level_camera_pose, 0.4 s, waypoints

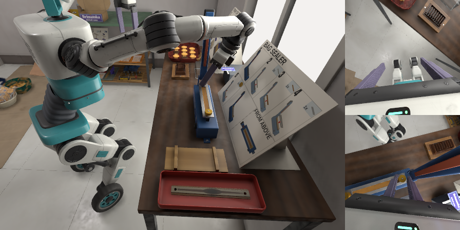R 143 402 682, -35 92 18, 46 0 89, 33. L -223 294 977, 0 100 0, 67 0 -74, 128. Base. Camera 504, 1 66 75, 100 -1 0
R536601421465592518546500589033 L444574494500600500567500426128 B500500500

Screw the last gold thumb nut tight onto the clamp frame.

R536601420462592510527500596033
